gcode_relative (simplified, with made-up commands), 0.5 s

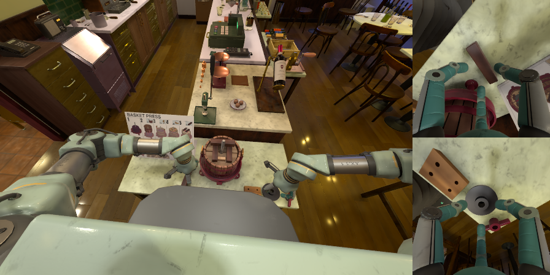R 328 -283 714, 0 0 -100, 31 -95 0, 59, tips 0 -37 146, 33 19 146, -32 19 146. L 365 120 711, 0 0 -100, 19 98 0, 55, tips 0 35 147, 31 -18 147, -31 -18 147. Base. Head 5 54. Camera 98 6 1389, 58 6 -81, 9 -100 0

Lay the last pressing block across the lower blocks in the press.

T2 G91 G1 X0.1 Y-1.1 Z-30.0 A0.0 B0.0 C0.0 S54.7
